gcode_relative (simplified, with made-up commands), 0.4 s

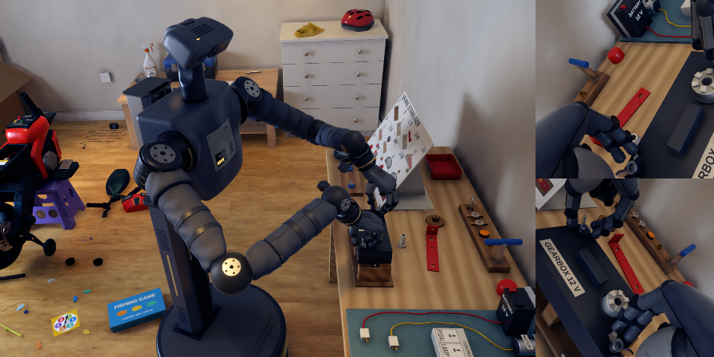R 551 -7 133, 0 0 -100, 69 73 0, 21, tips 15 29 124, 24 65 126, 6 65 126, -10 40 64, -22 40 56. L 552 167 133, 0 0 -100, -99 15 0, 21, tips 15 -28 125, 24 -64 126, 6 -65 125, -10 -41 63, -21 -39 57. Base. Camera 744 -943 990, -38 74 -56, 90 42 -6

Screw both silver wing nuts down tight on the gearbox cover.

T1 G91 G1 X0.3 Y-0.3 Z9.9 A0.0 B0.0 C0.0 S22.0
T2 G91 G1 X0.2 Y0.2 Z9.9 A0.0 B0.0 C0.0 S21.7
T2 M100 (index) -0.9 1.0 -0.1
T2 M100 (ring) 0.3 0.4 1.8
T2 M100 (little) 0.5 1.1 1.1
